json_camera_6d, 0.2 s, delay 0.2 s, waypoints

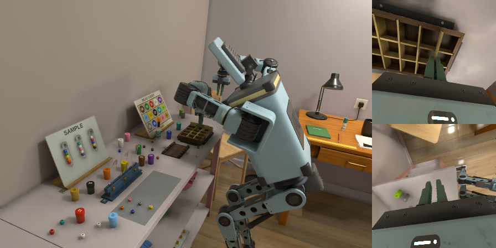R 230 -207 1862, -9 92 39, 92 22 -33, 13. L 88 4 1664, -8 92 38, 38 -32 87, 3. Base. Camera 677, 8 -92 -38
{"right": {"position": [0.230, -0.207, 1.862], "rotation": [0.391, -0.325, 0.861, 0.917, 0.225, -0.331], "gripper": 0.013}, "left": {"position": [0.088, 0.004, 1.664], "rotation": [-0.921, -0.213, 0.325, 0.381, -0.323, 0.867], "gripper": 0.003}, "base": [0.000, 0.000, 0.000]}

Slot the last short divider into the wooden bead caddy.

{"right": {"position": [0.230, -0.207, 1.861], "rotation": [0.391, -0.325, 0.861, 0.917, 0.225, -0.331], "gripper": 0.013}, "left": {"position": [0.088, 0.009, 1.666], "rotation": [-0.918, -0.216, 0.331, 0.387, -0.320, 0.865], "gripper": 0.000}, "base": [0.000, 0.000, 0.000]}
